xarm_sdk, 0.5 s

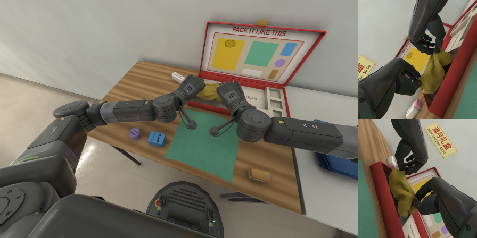R 548 -63 82, 72 -6 -69, 58 60 55, 0, tips 16 43 122, 18 58 126, 5 57 125, -13 51 122, -28 52 109. L 560 45 80, 73 -7 -68, -53 57 -62, 0, tips 15 -46 121, 20 -60 126, 4 -55 124, -12 -52 122, -28 -54 109. Base. Camera 147 19 456, 53 16 -83, 24 -97 -4
right.set_servo_cartesian([548.0, -62.6, 82.5, 141.3, 27.6, 115.3])
right.set_gripper_position(0)
right.move_thumb(16.3, 43.5, 122.0)
right.move_index(17.9, 58.3, 125.8)
right.move_middle(4.6, 56.6, 125.4)
right.move_ring(-12.8, 50.8, 121.7)
right.move_little(-27.5, 52.3, 109.1)
left.set_servo_cartesian([559.9, 45.3, 80.1, -137.6, 22.4, -118.1])
left.set_gripper_position(0)
left.move_thumb(14.7, -46.1, 121.2)
left.move_index(19.5, -60.1, 125.8)
left.move_middle(3.9, -55.4, 124.4)
left.move_ring(-12.3, -51.9, 121.7)
left.move_little(-27.7, -53.5, 109.0)
base.move(0.0, 0.0, 0.0)

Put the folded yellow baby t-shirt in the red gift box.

right.set_servo_cartesian([545.4, -62.3, 79.1, 141.9, 27.5, 115.6])
right.move_thumb(18.8, 66.9, 110.1)
right.move_index(19.4, 39.2, 118.0)
right.move_middle(4.4, 47.7, 121.5)
right.move_ring(-12.8, 50.7, 121.7)
right.move_little(-27.5, 52.2, 109.1)
left.set_servo_cartesian([557.5, 45.4, 76.2, -138.1, 22.1, -118.2])
left.move_thumb(18.7, -66.1, 111.1)
left.move_index(19.5, -41.0, 117.8)
left.move_middle(4.2, -49.3, 121.2)
left.move_little(-27.6, -53.5, 109.0)
base.move(0.1, 0.2, 0.0)
